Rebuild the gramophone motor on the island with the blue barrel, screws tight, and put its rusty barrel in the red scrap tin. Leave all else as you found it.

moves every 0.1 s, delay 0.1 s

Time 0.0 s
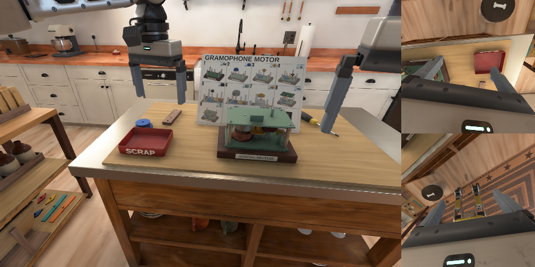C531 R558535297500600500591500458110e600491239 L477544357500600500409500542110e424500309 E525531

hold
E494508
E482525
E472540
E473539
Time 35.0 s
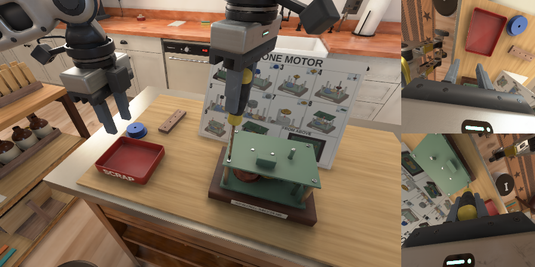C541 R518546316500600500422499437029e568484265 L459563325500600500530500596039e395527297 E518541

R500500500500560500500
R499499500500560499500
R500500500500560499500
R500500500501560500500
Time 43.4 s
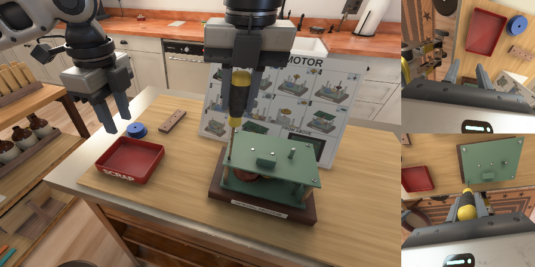C541 R518547316500600500600500503029e576505277 L459563325500600500530500596039e395527297 E518541

R500498500500464500500
R500494500500490500500e499496499
R500494500500522500500e499490496
R500497500500547500500e498489496
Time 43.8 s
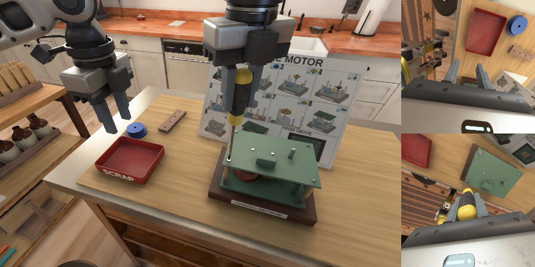C541 R518546316500600500598500520029e576504277 L459563325500600500530500596039e395527297 E518541

R500499500500558500500 L500500500
R500500500500560500500
R500500500500560501500
R500500500500560501500e498488494
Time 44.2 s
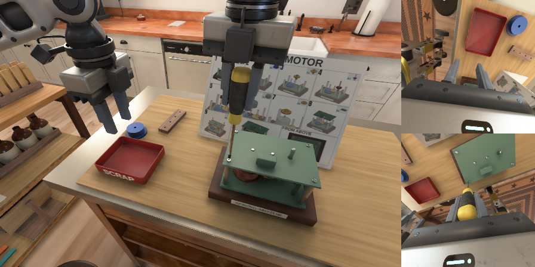C541 R518546316500600500578500438029e576501275 L459563325500600500530500596039e395527297 E518541

R500499500500560500500
R499499500500560500500
R499500500500560500500
R500500500500560500500
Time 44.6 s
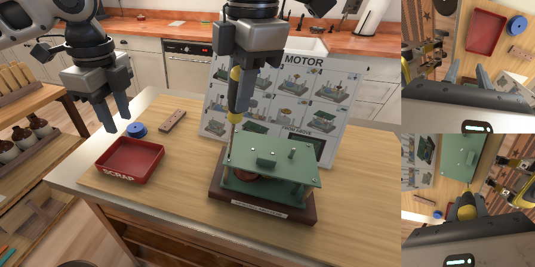C541 R517545316500600500489500401029e574495272 L459563325500600500530500596039e395527297 E518541

R500500500500560500500e495485492
R500500500500560500500
R500500500500560500500
R500500500500560500500
